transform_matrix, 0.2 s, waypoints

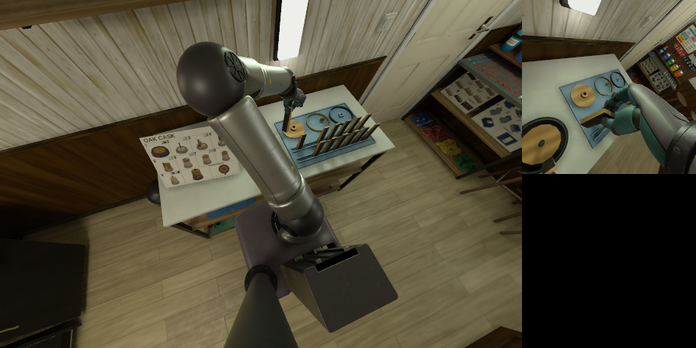R 514 -192 345, -1 2 -100, 50 -87 -2, 7, tips 14 36 124, 23 58 125, 6 58 125, -10 42 57, -22 41 52. Base. Camera 0 132 919, 41 -15 -90, -35 -94 0
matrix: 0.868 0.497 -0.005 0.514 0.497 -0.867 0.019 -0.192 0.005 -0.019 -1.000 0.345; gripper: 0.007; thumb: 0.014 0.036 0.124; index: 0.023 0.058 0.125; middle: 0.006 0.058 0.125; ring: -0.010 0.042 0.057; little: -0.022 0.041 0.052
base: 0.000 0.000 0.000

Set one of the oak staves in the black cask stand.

matrix: 0.859 0.512 0.018 0.552 0.512 -0.859 0.010 -0.151 0.020 0.001 -1.000 0.342; gripper: 0.000; thumb: 0.013 0.044 0.122; index: 0.023 0.055 0.124; middle: 0.006 0.055 0.124; ring: -0.011 0.043 0.057; little: -0.021 0.041 0.053
